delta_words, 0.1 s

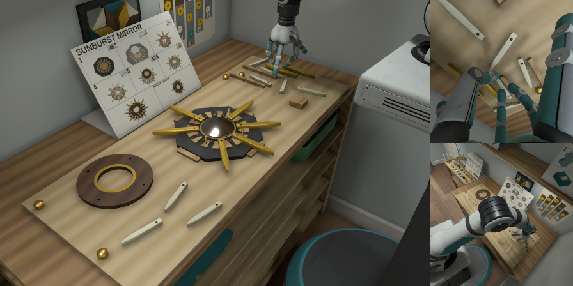R 254 647 1310, 0 100 0, -79 0 61, 28, tips 0 -22 147, 113 -36 129, 12 18 147, -13 18 147, -113 -37 129. Base. Camera 743, 0 62 78, 100 -1 0

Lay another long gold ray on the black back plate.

R right 2 up 4 away 7 ccw 7t500500500i500499500m501501501r500500500l500500500 B500500500
